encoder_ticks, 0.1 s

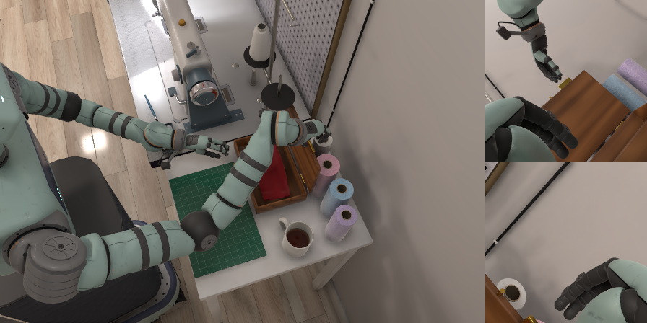R joints 64 15 -9 68 33 -93 54, 705 -165 251, 17 -2 -98, 98 -11 18, 25, tips 13 20 105, 17 58 105, 4 58 105. L joints 24 23 -45 96 -39 -19 78, 513 -5 89, 62 -44 -65, -53 37 -76, 25, tips 13 -20 105, 18 -58 105, 4 -58 105. Torso joints 258. Base. Camera 269 -554 1195, 23 40 -89, 88 -48 1
2774,2224,1944,2826,2428,986,2667,25,13,20,105,17,58,105,4,58,105,2322,2314,1535,3144,1603,1832,2930,25,13,-20,105,18,-58,105,4,-58,105,258,0,0,2048

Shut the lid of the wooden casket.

2775,2224,1943,2823,2427,988,2666,25,13,20,105,17,58,105,3,58,105,2265,2269,1595,3123,1477,1936,2928,25,13,-21,105,18,-58,105,4,-59,105,258,0,0,2048
